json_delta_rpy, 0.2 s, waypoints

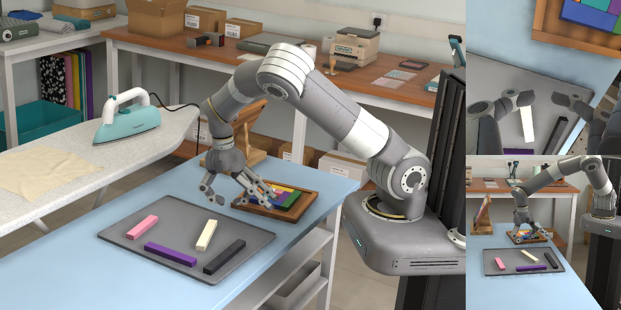R 422 -278 841, -13 5 -99, -91 39 14, 24, tips 0 -25 158, 30 125 157, 0 23 160, -30 125 157. Base. Camera 654 1381 1698, -13 -91 -39, -99 12 5

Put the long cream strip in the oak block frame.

{"arm": {"position": {"x": 38.3, "y": 50.0, "z": -5.8}, "rotation": {"roll": 0.5, "pitch": 0.1, "yaw": 2.5}, "thumb": {"thumb_x": 0.0, "thumb_y": -0.7, "thumb_z": 0.0}, "index": {"index_x": 0.0, "index_y": 0.4, "index_z": 0.0}, "middle": {"middle_x": 0.0, "middle_y": -0.2, "middle_z": 0.0}, "ring": {"ring_x": 0.0, "ring_y": -0.6, "ring_z": 0.5}}, "base": {"forward": 0.3, "left": 0.0, "turn_left": 0.0}}
